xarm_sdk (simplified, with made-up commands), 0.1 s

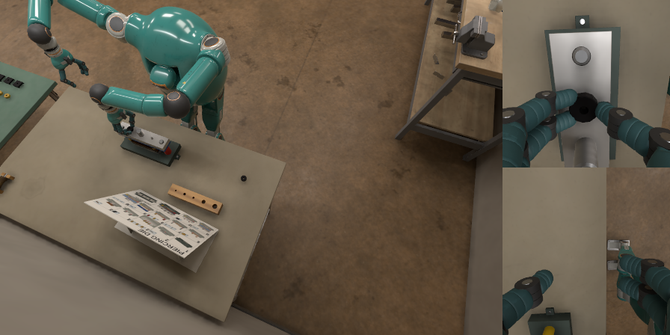R 290 -373 1069, 0 0 -100, -100 0 0, 62, tips 0 -40 145, 12 39 147, -12 39 147. L 409 -54 999, 0 0 -100, -100 10 0, 16, tips 0 17 144, 12 -16 146, -12 -16 146. Base. Camera 780 714 1983, -36 -17 -92, -37 93 -2
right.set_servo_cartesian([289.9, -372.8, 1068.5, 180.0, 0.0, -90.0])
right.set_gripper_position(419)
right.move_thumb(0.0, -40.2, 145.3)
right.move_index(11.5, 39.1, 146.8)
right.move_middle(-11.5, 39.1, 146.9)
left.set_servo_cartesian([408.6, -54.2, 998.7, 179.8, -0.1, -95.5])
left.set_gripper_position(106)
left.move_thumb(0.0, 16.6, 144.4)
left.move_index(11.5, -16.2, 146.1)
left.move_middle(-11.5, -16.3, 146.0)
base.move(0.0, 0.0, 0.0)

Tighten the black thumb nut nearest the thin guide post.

right.set_gripper_position(423)
right.move_thumb(0.0, -39.9, 145.4)
right.move_index(11.5, 39.5, 146.8)
right.move_middle(-11.5, 39.5, 146.9)
left.set_servo_cartesian([409.1, -53.1, 998.7, 179.8, -0.1, -124.5])
left.set_gripper_position(5)
left.move_thumb(0.0, -8.5, 131.4)
left.move_index(11.5, 4.7, 137.3)
left.move_middle(-11.5, 4.6, 136.8)
base.move(0.0, 0.1, 0.0)
